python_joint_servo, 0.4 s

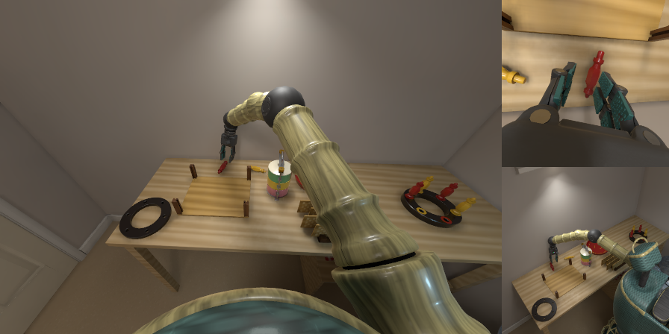R joints 109 -5 17 50 -2 -64 37, 955 18 95, -12 19 -97, 42 90 12, 43. Torso joints 681. Base. Head -8 40. Camera 135 -12 699, 76 -11 -64, -14 -99 0
arm.servo_j([1.907, -0.096, 0.302, 0.880, -0.042, -1.122, 0.648])
arm.gripper.move(0.043)
torso.move(0.681)
base.move(0.000, 0.000, 0.000)
head.move(-0.139, 0.699)

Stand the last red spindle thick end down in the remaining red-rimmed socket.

arm.servo_j([1.863, -0.112, 0.309, 0.821, -0.035, -1.142, 0.646])
